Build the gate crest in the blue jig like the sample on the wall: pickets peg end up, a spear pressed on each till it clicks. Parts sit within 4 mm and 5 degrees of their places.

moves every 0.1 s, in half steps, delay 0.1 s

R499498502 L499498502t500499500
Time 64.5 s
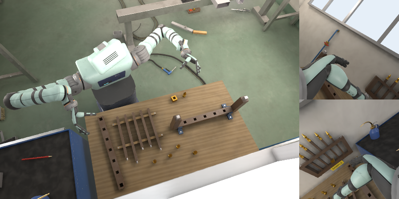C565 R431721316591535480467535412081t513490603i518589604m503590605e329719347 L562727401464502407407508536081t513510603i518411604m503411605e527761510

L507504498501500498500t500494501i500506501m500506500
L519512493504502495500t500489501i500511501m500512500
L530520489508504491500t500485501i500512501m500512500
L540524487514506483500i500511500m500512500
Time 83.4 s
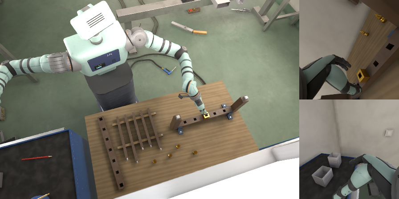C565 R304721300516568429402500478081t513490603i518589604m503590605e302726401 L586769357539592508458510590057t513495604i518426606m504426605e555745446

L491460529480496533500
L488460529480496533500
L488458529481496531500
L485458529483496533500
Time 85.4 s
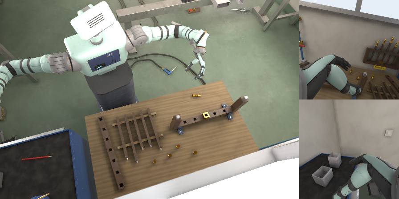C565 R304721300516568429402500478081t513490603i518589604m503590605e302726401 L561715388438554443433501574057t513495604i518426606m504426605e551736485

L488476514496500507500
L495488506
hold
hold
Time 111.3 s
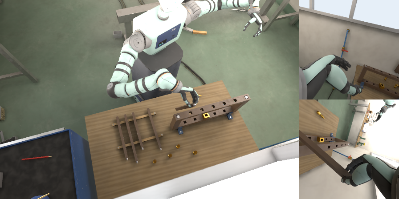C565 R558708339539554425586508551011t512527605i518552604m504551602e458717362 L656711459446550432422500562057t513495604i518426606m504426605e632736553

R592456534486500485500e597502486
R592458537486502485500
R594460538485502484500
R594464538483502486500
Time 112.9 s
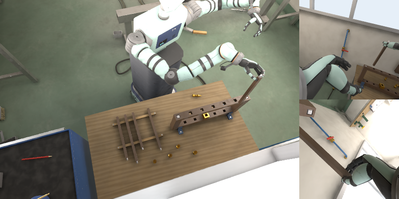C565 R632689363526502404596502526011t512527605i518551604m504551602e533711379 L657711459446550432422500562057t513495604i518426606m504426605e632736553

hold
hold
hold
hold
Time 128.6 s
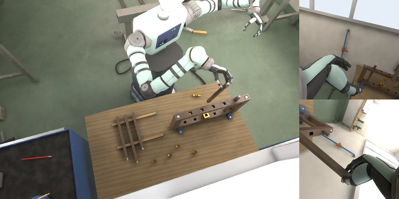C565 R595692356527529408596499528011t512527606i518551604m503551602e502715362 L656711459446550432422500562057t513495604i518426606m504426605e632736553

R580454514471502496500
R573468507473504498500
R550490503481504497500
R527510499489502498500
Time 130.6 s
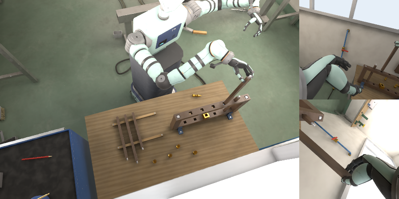C565 R614684358523515404597501524011t512527606i518551604m503551603e522708371 L656711459446550432422500562057t513495604i518426606m504426605e632736553

R496502499
R496502502
R496500502
hold
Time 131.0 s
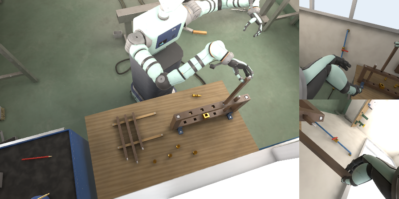C565 R614685358523515404597501523011t512527606i518551604m503551603e521708371 L656711459446550432422500562057t513495604i518426606m504426605e632736553

hold
R496498502
R496498505
R496498505
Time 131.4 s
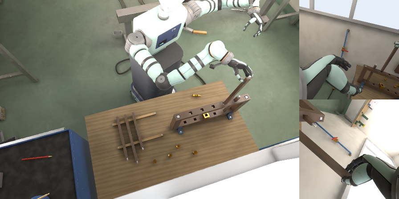C565 R614686358523515404597501523011t512527606i518551604m503551603e521709371 L656711459446550432422500562057t513495604i518426606m504426605e632736553

R496500505
R496504505
R496506502
R496508502
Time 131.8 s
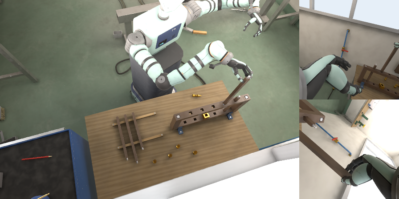C565 R614687359523515404597502523011t512527606i518551604m503551603e522709371 L656711459446550432422500562057t513495604i518426606m504426605e632736553

R496508502
R497504500
R497500500
hold
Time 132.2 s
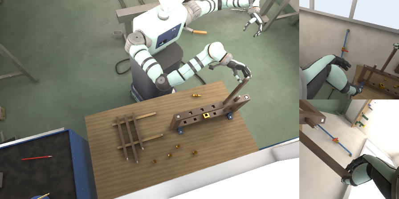C565 R615689359523515404597501523011t512527606i518551604m503551603e521711371 L656711459446550432422500562057t513495604i518426606m504426605e632736553

hold
R496512499
R496530499
R497546497
R497556497
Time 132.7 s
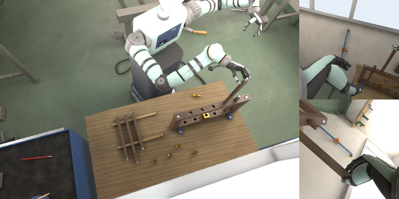C565 R614692359523515404597502523011t512527606i518551604m503551603e521713370 L656711459446550432422500562057t513495604i518426606m504426605e632736553

R497564497
R497570497
R497574500e490540499
R497580500e489540501
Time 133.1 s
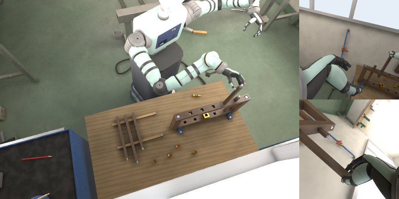C565 R615707358523515404597501523011t512527606i518551604m503551603e518722370 L656711459446550432422500562057t513495604i518426606m504426605e632736553

R497578500
R496568502
R496552502
R497534500
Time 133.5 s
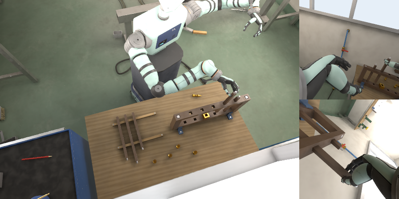C565 R615724358523515404597501523011t512527606i518551604m503551603e515731370 L656711459446550432422500562057t513495604i518426606m504426605e632736553

R497516500
hold
hold
hold
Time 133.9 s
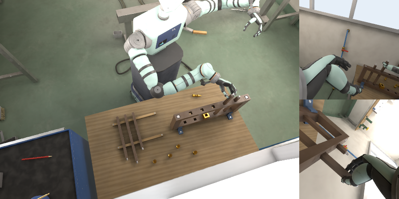C565 R615729358523515404597501523011t512527606i518551604m503551603e515734370 L656711459446550432422500562057t513495604i518426606m504426605e632736553

R496500499
R496504499502502501500
R497508500
R497514500
R497522500
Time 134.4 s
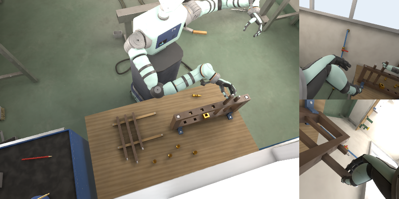C565 R615731358522516404597502523011t512527606i518551604m503551603e515735371 L656711459446550432422500562057t513495604i518426606m504426605e632736553

R497530500
R497528500
R496520502
hold
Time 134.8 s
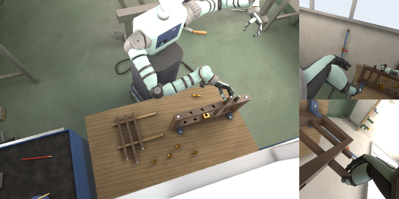C565 R615737358522516404597502523011t512527606i518551604m503551603e514738372 L656711459446550432422500562057t513495604i518426606m504426605e632736553

R497500500
hold
hold
R496498502t500509498i500495499m500497499
R495496503t500503499i500498499m500499499
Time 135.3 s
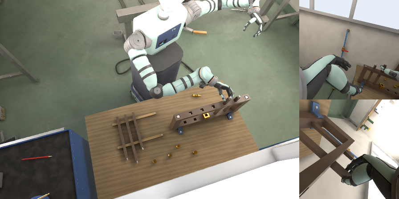C565 R615739358522516404597502523011t512527606i518551604m503551603e514739372 L656711459446550432422500562057t513495604i518426606m504426605e632736553

R496496505t500499500i500501500m500501500
R495496506t500499500m500501500
R493492515t500499500i500502500m500502500e503496500
R489488528t500498500i500503500m500503500
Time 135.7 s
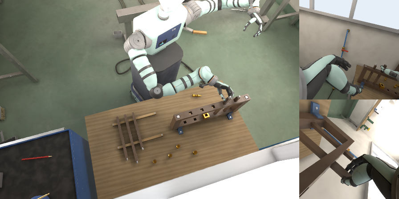C565 R614738359522516404597502523015t512525606i519552605m503552603e514740372 L656711459446550432422500562057t513495604i518426606m504426605e632736553

R476484543503500500500t500493499i500506500m500506501
R460482547510500501500t501491499i500508501m500509502
R431480519520500504500t501494499i499505501
R404484486528502508500m501503501e440508475
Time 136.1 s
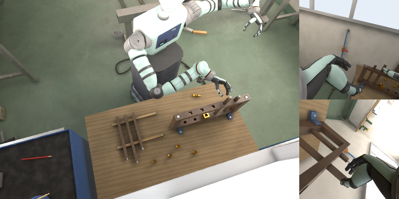C565 R610736367522519404597501523026t512520605i519558605m503558604e513742373 L657711459446550432422500562057t513495604i518426606m504426605e632736553

R395486465529504506500t500500499m501500501e424500469
R396488455527504505500t500501500
R400490451523502507500
R401490449520502507500
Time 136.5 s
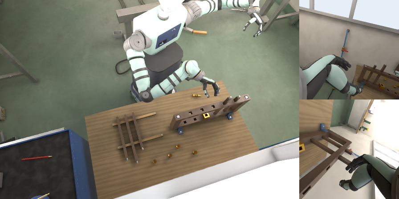C565 R589734362520539410597501522031t512517604i518560606m504561605e497743367 L656711459446550432422500562057t513495604i518426606m504426605e632736553

R402492448519502506500
R401496446517502504500
R401502446515502505500
R402506448513502503500
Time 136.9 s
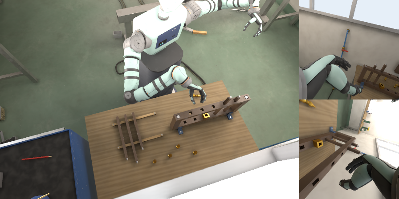C565 R568734351518552417597502522030t513518605i518560606m504561605e474739363 L656711459446550432422500562057t513495604i518426606m504426605e632736553

R404512449510500503500
R406518450509500502500
R407524452509500502500e399484540
R407530452509498502500e411486545
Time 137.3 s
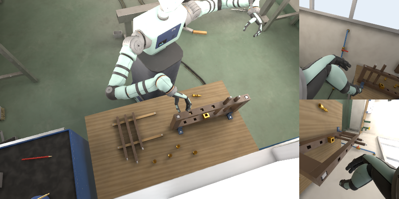C565 R547737340517559421597502523030t513518605i518560606m504561605e449733368 L656711459446550432422500562057t513495604i518426606m504426605e632736553

R409536453509498502500e423486547
R412540456507498501500
R414544455504498501500
R415550458504498501500
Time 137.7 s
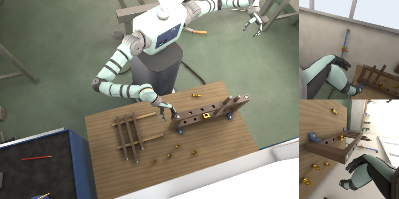C565 R527745330518564426597501525030t513518605i518560606m504561605e431730379 L656711459446550432422500562057t513495604i518426606m504426605e632736553

R416554459504498501500e463514540
R419556459504500501500e474528536
R420558461504500501500e484536531
R421562463503498503500
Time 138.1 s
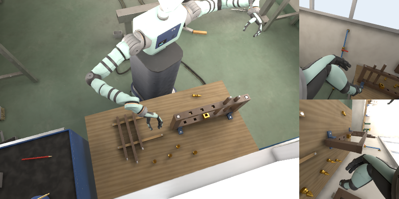C565 R509758321519567428596500526030t513518605i518560606m504561605e422733388 L656711459446550432422500562057t513495604i518426606m504426605e632736553

R423564463502498501500
R426564463503498500500
R429568463
R433570461502500501500
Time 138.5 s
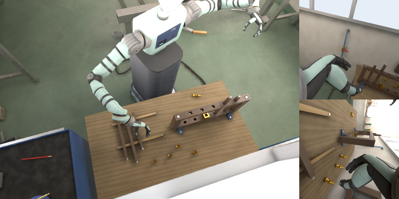C565 R492772312521569431596499528030t513518605i518560606m504561605e421742394 L656711459446550432422500562057t513495604i518426606m504426605e632736553

R443568462502500501500
R458562463502500501500
R476548469
R490532478
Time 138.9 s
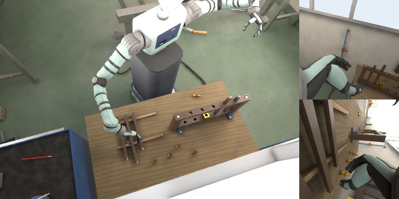C565 R480788304521570432596499529030t513518605i518560606m504561605e427752393 L656711459446550432422500562057t513495604i518426606m504426605e632736553

R498514490
hold
hold
R499496502
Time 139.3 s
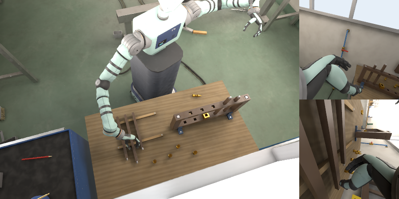C565 R479793301521570432596499529030t513518605i518560606m504561605e430754391 L656711458446550432422500562057t513495604i518426606m504426605e632736553

R498498499
R502508491
R505518485502500501500
R505524478
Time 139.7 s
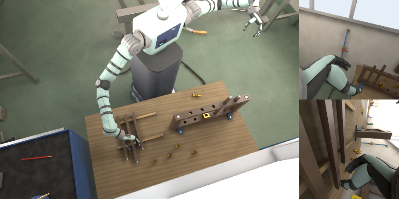C565 R479793300521570432596499529030t513518605i518560606m504561605e431754391 L656711459446550432422500562057t513495604i518426606m504426605e632736553

R507526477
R507524480499500502500
R505516485
R501508493
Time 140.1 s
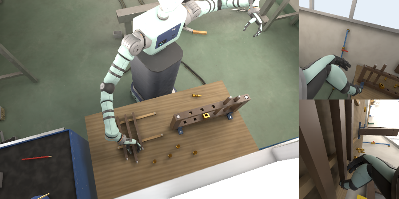C565 R480800295520571433596500529030t513518605i518560606m504561605e438756386 L656711458446550432422500562057t513495604i518426606m504426605e632736553

hold
hold
hold
hold
R502496501
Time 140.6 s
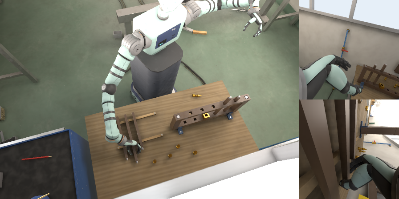C565 R481801294520571432596500529030t513518605i518560606m504561605e440757385 L656711459446550432422500562057t513495604i518426606m504426605e632736553

hold
R502496501
hold
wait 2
Rt500506501i501497501m499496501
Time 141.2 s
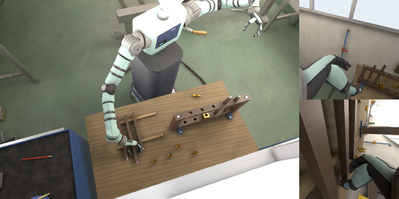C565 R481801294520571432596500529030t513518605i518560606m504561605e440757385 L656711459446550432422500562057t513495604i518426606m504426605e632736553

Rt500508500i501493499m500493498
Rt501509499i501493498
Rt501511498i500493498m500493497
Rt502510499i499493498m500494498
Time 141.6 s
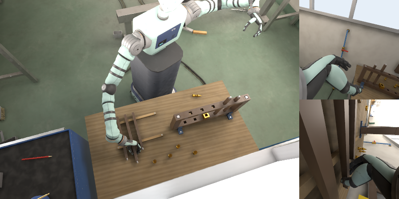C565 R481801294520571432596500529016t513526605i519553604m504554604e440757385 L656711459446550432422500562057t513495604i518426606m504426605e632736553

Rt501510498i499493498m500494498
Rt501511497m500494497
Rt500511497m500494497
Rt499512497
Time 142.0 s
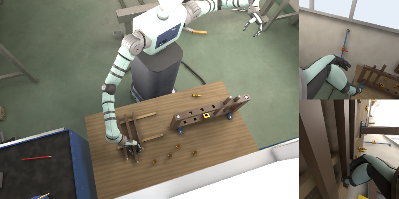C565 R481801294520571432596500529011t513528605i518552604m503552603e440757385 L656711459446550432422500562057t513495604i518426606m504426605e632736553

hold
hold
hold
R499478502
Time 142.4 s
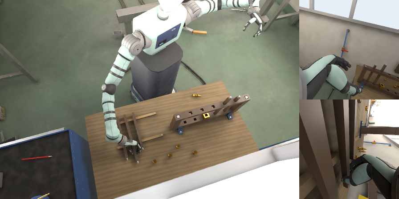C565 R481801294520571432596500529011t513528605i518552604m503551603e440757385 L656711459446550432422500562057t513495604i518426606m504426605e632736553

R499458502
R499436504
R498418506
R495410512
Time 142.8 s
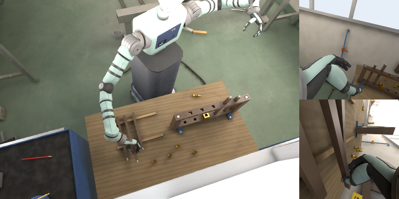C565 R481791294520571432596501528011t513528605i518552604m503551602e437753385 L656711458446550432422500562057t513495604i518426606m504426605e632736553

R494412519e458452506
R493414526
R490414533
R486418541
